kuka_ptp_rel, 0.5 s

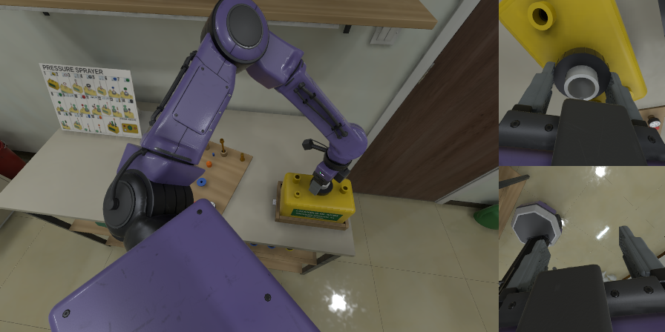R joints 153 6 -54 79 48 -96 -26, 416 -568 465, 0 0 -100, 0 -100 0, 94. L joints 123 21 36 103 -45 -57 -21, 485 137 171, 0 1 -100, -100 2 0, 68. Torso joints 822. Base. Head 48 56. Camera 97 54 746, 37 42 -83, 74 -67 0

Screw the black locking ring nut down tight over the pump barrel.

R: PTP_REL {A1 0.02, A2 -0.12, A3 -0.02, A4 0.36, A5 -0.07, A6 0.35, A7 -0.24}
L: PTP_REL {A1 -7.76, A2 7.45, A3 10.16, A4 0.24, A5 -8.25, A6 -9.38, A7 -51.37}
L: GRIP(62.9)
SET_torso({t1 1.6})
